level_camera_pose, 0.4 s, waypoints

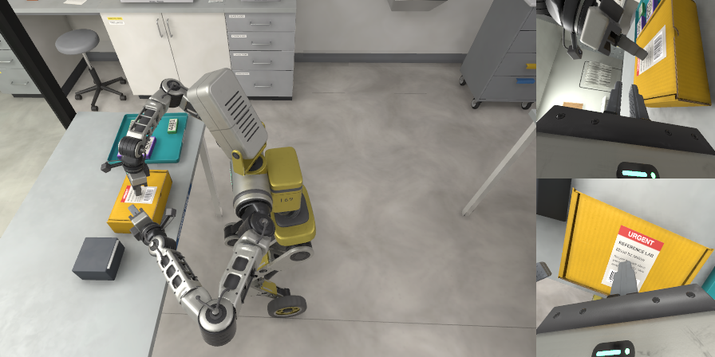R -488 951 703, -19 97 -12, -52 0 85, 0. L -459 908 594, -65 19 73, 19 98 -9, 14. Base. Camera 1049, -2 78 62, 100 2 0
R378738426481597488448500585000 L385727399435519573519598491014 B500500500

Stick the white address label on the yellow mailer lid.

R386742425481597488448500585000
